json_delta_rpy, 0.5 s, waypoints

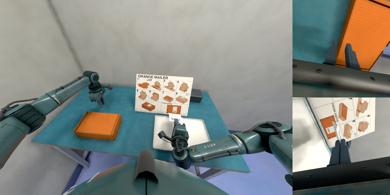R 435 -171 156, 95 -17 -26, 25 -6 97, 0. L 574 300 151, -3 1 -100, -100 5 3, 19. Base. Head 0 42. Camera 113 -1 630, 74 0 -67, 0 -100 0

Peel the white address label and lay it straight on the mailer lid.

{"right": {"position": {"x": 0.0, "y": 0.4, "z": 0.0}}, "left": {"position": {"x": 0.1, "y": 0.4, "z": -0.2}}, "base": {"forward": -18.6, "left": 81.1, "turn_left": 2.0}, "head": {"pan": 0.2, "tilt": 0.0}}
